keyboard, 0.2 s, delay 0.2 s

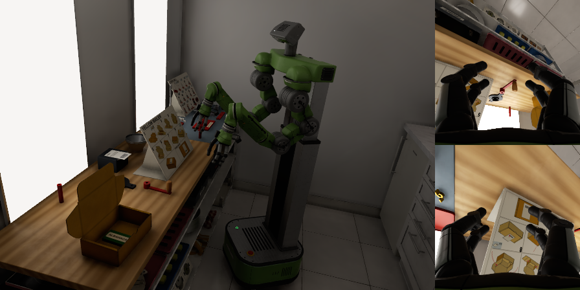R -66 699 1831, -35 93 -11, 28 -1 -96, 72, tips 18 -44 147, 18 44 147, -18 44 147, -18 -44 147. L 44 695 1422, -33 94 -10, 28 -1 -96, 70, tips 19 43 147, 18 -43 146, -18 -43 147, -18 43 146. Base. Camera 848, 3 40 92, 100 -8 0

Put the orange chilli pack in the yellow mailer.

R> s2 x1 L> f1 s2 B -1 -5 0.1
